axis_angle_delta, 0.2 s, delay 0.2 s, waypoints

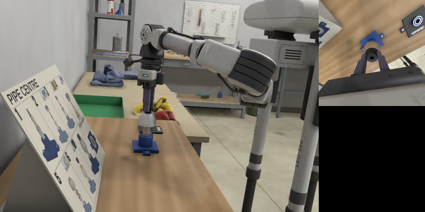R 596 13 142, -1 0 -100, -39 -92 0, 31. Base. Camera 728 1038 386, -16 -96 -23, -99 14 8

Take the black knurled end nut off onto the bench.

position: 0.0 0.0 0.1; rotation: 0.00 0.00 1.00 7.0; gripper: 0.0
base: -0.1 0.0 0.0
